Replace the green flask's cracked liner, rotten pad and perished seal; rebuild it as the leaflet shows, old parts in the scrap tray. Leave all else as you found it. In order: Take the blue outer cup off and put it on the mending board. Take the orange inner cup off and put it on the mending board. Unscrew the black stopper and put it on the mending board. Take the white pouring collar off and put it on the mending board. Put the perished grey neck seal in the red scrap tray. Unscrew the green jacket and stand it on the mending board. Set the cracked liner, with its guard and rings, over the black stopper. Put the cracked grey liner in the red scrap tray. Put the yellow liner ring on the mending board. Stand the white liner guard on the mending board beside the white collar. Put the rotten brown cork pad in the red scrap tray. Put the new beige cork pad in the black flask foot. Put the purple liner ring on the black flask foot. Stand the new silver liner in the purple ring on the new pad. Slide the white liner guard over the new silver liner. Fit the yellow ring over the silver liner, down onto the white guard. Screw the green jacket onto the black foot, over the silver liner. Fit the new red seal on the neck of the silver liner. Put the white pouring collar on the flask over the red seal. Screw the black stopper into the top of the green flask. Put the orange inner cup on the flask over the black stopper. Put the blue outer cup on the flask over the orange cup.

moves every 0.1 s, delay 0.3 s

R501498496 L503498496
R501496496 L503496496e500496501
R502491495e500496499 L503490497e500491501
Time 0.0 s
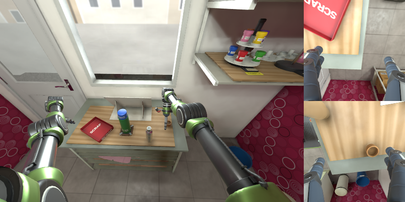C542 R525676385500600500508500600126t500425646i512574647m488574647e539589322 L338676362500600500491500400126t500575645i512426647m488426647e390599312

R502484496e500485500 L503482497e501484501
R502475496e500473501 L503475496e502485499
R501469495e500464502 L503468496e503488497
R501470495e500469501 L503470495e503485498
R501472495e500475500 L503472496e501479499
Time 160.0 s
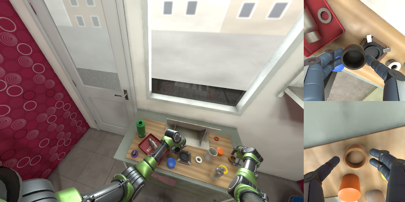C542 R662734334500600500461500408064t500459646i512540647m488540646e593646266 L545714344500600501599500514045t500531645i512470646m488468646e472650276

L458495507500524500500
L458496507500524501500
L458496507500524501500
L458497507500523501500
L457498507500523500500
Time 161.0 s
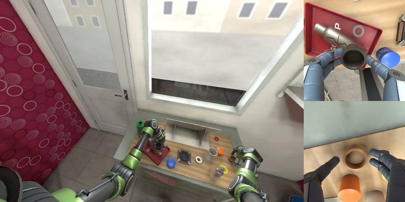C542 R662735333500600500461500408064t500459645i512540647m488540646e593646266 L509712351500600501585500447045t500531645i512470646m488468646e460652280

L459516506499516500500
L472524504500511500500
L485531502500507500500
L494537500
L498537499
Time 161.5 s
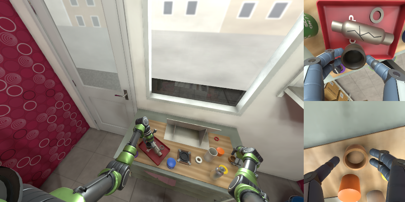C542 R662735333500600500461500408064t500459645i512540647m488540646e594646266 L490716355500600500565500424045t500531645i512470646m488468646e455651284

L499530499
L499521499
L499514499
L499510499
L499506499
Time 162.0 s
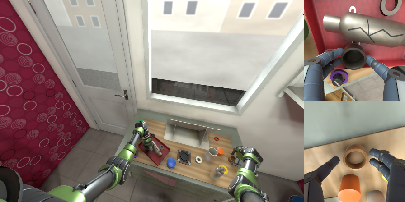C542 R662735333500600500461500408064t500459645i512540647m488540646e593646266 L488730355500600500562500422045t500531645i512470646m488468646e455648289

L499503499
hold
hold
Rt500504500i500496500m500496500 L499501499
Rt500505500i500495500m500495500 L499502499
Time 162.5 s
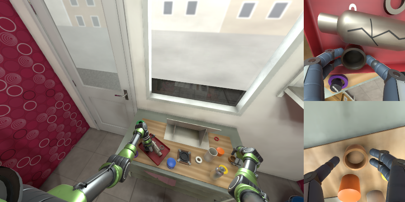C542 R662735333500600500461500408064t500459645i512540647m488540646e593646266 L488734356500600500562500422044t500531645i512470646m488468646e455647291

Rt500505500i500495500m500495500
Rt500505500i500495500m500495500 L498502498
Rt500505500i500495500m500495500
R499498499t500505500i500495500m500495500
R499495499t500505500i500495500m500495500
R499491499t500501500i500495500m500499500
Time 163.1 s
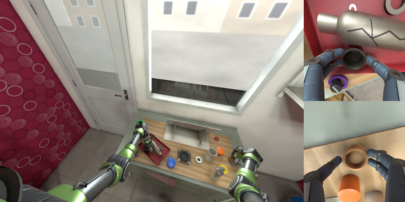C542 R662735334500600500461500408053t500465645i512535647m488535647e594646266 L488734356500600501562500422044t500531645i512470646m488468646e455647291

R499486499i500499500
R498483499t500505499i500497499m500496499
R499482500t500510498i500495499m500493499 Lt500490498i500509498m500510498
R499483500t500512497i500492498m500491498
hold
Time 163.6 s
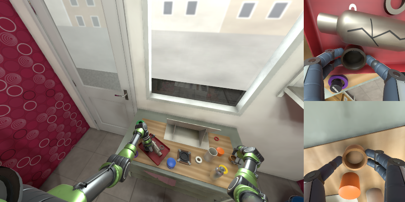C542 R662732334500600500461500408048t500467646i512531647m488532647e593647265 L488734356500600501562500422044t500531645i512470646m488468646e455647291

R499494499i500491498m500490498
hold
R499498499
hold
hold
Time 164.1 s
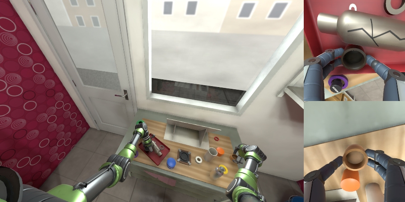C542 R662727334500600500461500408045t500469645i512530646m488532646e591648264 L488734356500600501562500422044t500531645i512470646m488469646e455647291

L499499499
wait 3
R499491499 L499501498t500494499i500505499m500506499
R499482499500499500500 L499502498t500499500i500501500m500501500
R499467499500497500500 Lt500501500i500499500m500499500
R497455499500496500500 Lt500502500i500497500m500497500
R492445500500494500500 L499496499t500503500i500496500m500496500
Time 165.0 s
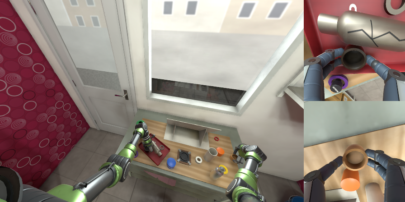C542 R662727333500600500461500408045t500469645i512530646m488532646e591648264 L488734356500600500562500422044t500531645i512470646m488469646e455647291

R484442500499493500500 L499491499t500507500i500493500m500494500
R471445501499492500500 L499484499t500508500i500492500m500494500
R459452501500491500500 L498480498
R447463502500490500500 L498481499
R440472503500489500500 L499485499
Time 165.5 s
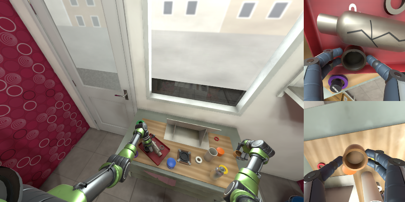C542 R660708334500600500467500406045t500469645i512530646m488532646e588650261 L488733355500600500562500422052t500535645i512466646m488464646e455647290

R435482504500488501500 L499491499
R433488504500488501500
R432494503500488501500
R431498503500488501500
R431502503500487501500
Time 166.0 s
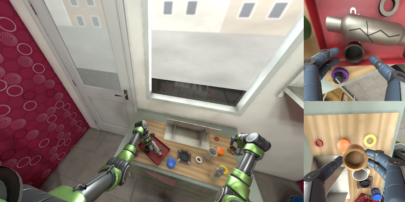C542 R639693335501600500481500402045t500469645i512530646m488532646e577656257 L488727355500600500562500422064t500541645i512460646m488460646e455649288

R432505503500487500500
R432508504500488500500
R433510504500488500500
R434514504500488501500
R435519503500489501500
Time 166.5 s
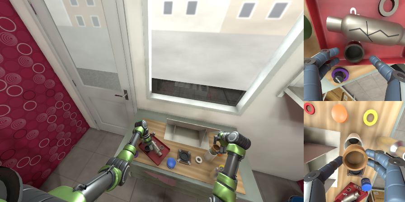C542 R611693337500600500499500400045t500469645i512530646m488532646e564660250 L488727355500600500562500422064t500541645i512460646m488460646e455649288

R438526503500489501500
R442532502500490501500
R449541502500491501500
R458548501500492500500
R470550500501493500500
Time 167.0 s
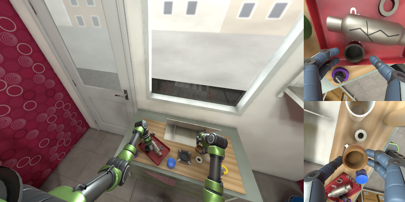C542 R583700339501600500517500401045t500469645i512530646m488532646e556662242 L488727355500600500562500422064t500541645i512460646m488460646e455649288

R482547500501494500500
R491538499
R497527499
R499514499
hold
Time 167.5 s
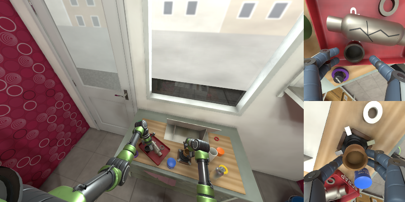C542 R566719340501600500528499404045t500469645i512530646m488532646e554662239 L488727355500600500562500422064t500541645i512460646m488460646e455649288

R500501499
hold
hold
hold
hold
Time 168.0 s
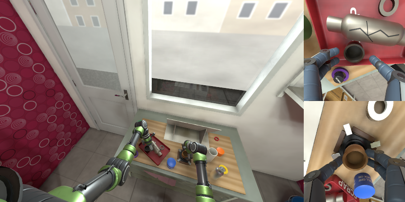C542 R565726340500600500529500404045t500469645i512530646m488532646e554662239 L488727355500600500562500422064t500541645i512460646m488460646e455649288

hold
R500499499
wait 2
R500500499
R500503499
R501505499
R500506500
R500506500
R500506499
R500506499
R500505499
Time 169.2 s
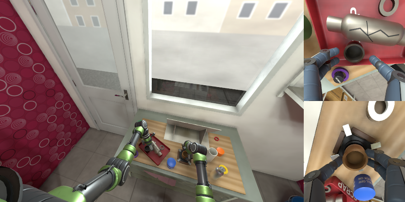C542 R566728340500600500529500404045t500469645i512530646m488532646e554662239 L488727355500600500562500422064t500541645i512460646m488460646e455649288

R500505499
R499505499
R499505499
hold
hold
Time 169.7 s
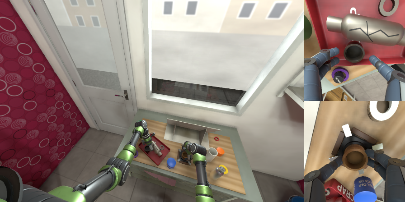C542 R566731340500600500529500404045t500469645i512530646m488532646e554662239 L488727355500600500562500422064t500541645i512460646m488460646e455649288

R500500499
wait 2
Rt500507499i500494499m500494499 L498493499500498500500t500503500i500497500m500497500
Rt500502500i500499500m500498500 L495487498500496500500
Rt500499500i500501500m500501500 L486481495500492500500
Rt500498500i500503500m500502500 L476479492500488500500
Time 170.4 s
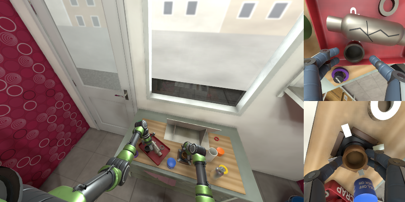C542 R566732341500600500529500404045t500469645i512530646m488532646e554662240 L488727355500600500562500422064t500541645i512460646m488460646e455649288

R500496499t500496500i500504500m500504500 L466482488500483500500
R499491499t500494500i500506500m500505500 L461486487500480500500
R499484499t500492500i500507500m500507500 L459492487500479501500
R499480499m500505500 L460498487500479501500
R500481499 L463508488500479501500
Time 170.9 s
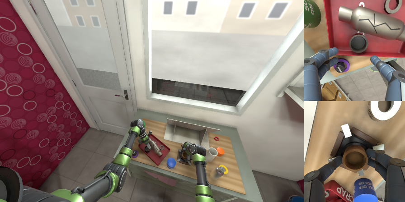C542 R566732340500600500529500404050t500467645i512533646m488534646e554662240 L481720353500600500572500430069t500544645i512458646m488458646e451653281

R500485499 L467518489500480500500
R500491499 L475528492500481500500
L482534494500483500500
L490531496500487500500
L495525497501491500500
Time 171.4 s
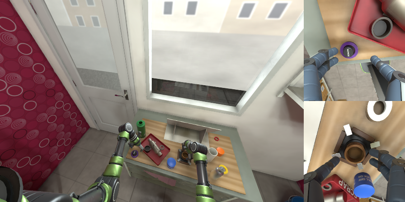C542 R566725341500600500529500404063t500459645i512539646m488540646e554662239 L465721349499600500590501456069t500544645i512458646m488458646e444658270

L499514498
hold
hold
hold
L500505499
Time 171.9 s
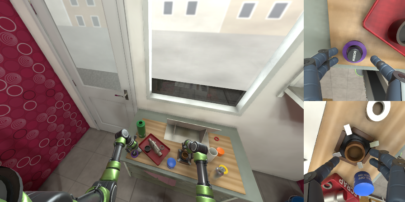C542 R566724340500600500529500404064t500459645i512539646m488540646e554662239 L460733347500600500596500473069t500544645i512458646m488458646e443659267

L500511498
L500515498
L500515498
L500510499
hold
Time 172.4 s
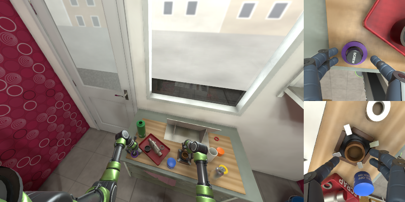C542 R566724341500600500529500404064t500459645i512539646m488540646e554662239 L460735347500600500596500473069t500544645i512458646m488458646e443659267

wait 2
Lt500495500i500505500m500505500
hold
Lt500495500
Lt500495500i500505500m500505500
Lt500495500i500505500m500505500
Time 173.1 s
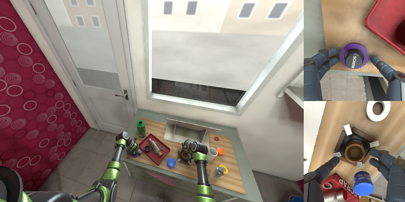C542 R566724341500600500529500404064t500459645i512539646m488540646e554662239 L460739347500600501596500473068t500543645i512458646m488458646e443659268

Lt500500501
Lt500497500i500502500m500502500
Lt500493499i500503500m500504500
L500500499t500490499i500504500m500504500
hold
Li500506499m500507499
L500501499t500492499i500507499
hold
R500499500 L500502499
